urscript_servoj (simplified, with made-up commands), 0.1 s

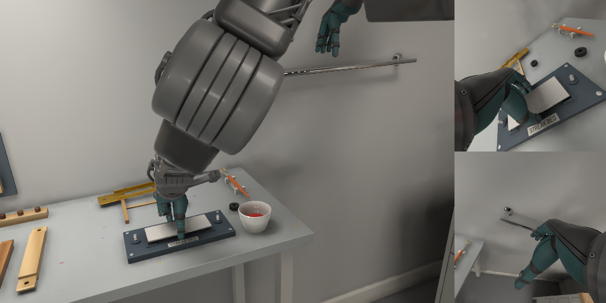R joints 99 29 -104 132 -128 91 -57, 408 -23 394, 6 12 -99, 97 -24 3, 96, tips 15 -12 123, 21 106 124, 4 106 125, -13 107 122. L joints -45 39 8 103 29 -24 12, 288 452 31, 1 2 -100, -100 -4 -1, 54, tips 15 -11 125, 23 -80 125, 6 -80 125, -10 -43 55. Torso joints 605. Camera -428 551 477, 89 -29 -35, -33 -94 -5
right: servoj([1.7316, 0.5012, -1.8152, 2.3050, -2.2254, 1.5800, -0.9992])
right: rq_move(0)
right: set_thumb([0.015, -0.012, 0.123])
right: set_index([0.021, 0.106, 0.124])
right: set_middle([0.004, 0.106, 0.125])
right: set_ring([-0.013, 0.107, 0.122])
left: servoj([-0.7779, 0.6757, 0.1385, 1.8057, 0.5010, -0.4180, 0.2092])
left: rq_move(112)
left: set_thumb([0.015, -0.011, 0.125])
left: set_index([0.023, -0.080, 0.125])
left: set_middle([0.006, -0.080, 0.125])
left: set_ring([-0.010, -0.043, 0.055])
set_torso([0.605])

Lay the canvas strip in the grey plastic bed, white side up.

left: rq_move(151)
left: set_thumb([0.015, -0.013, 0.125])
left: set_index([0.023, -0.079, 0.125])
left: set_middle([0.006, -0.079, 0.125])
left: set_ring([-0.010, -0.042, 0.056])
